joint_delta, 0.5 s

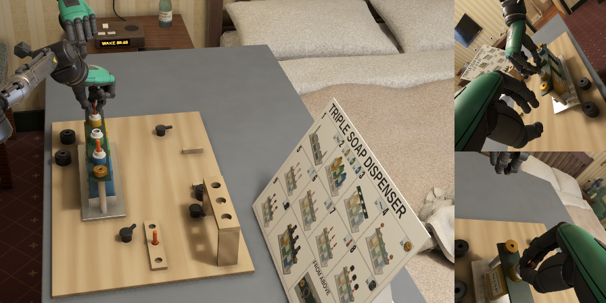R joints 134 25 -109 107 92 -39 38, 493 97 158, 4 12 -99, 64 76 12, 0, tips 15 39 124, 24 52 125, 6 56 125, -10 40 63, -21 39 57. L joints 122 83 -95 101 140 -73 -64, 472 281 202, 13 -27 -96, -16 94 -28, 20, tips 15 -29 125, 24 -64 125, 6 -64 126, -10 -40 66, -21 -39 59. Torso joints 171. Base. Camera 483 -1174 902, 20 80 -56, 98 -22 4

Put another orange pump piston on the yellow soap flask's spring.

R500500500500500500500512t500493500i500509500m500506500r500500500l500500501 L500500500500500500500499t500500500m500500500r500500500l499500499 B500500500
